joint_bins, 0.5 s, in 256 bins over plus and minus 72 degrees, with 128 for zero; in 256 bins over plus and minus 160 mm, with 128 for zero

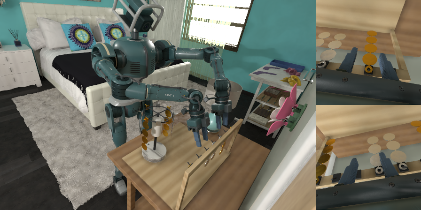R joints 86 11 -90 65 69 -71 49, 636 -28 242, 42 6 -91, -14 99 0, 50. L joints 102 29 -115 78 90 -59 48, 616 168 238, 34 -2 -94, 5 100 -1, 50. Torso joints 488. Base. Camera 923 -577 750, -64 58 -51, 63 77 9

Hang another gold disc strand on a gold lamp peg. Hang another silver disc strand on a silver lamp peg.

126 120 128 118 126 130 128 114 126 124 127 122 126 126 140 116 128 128 128 128
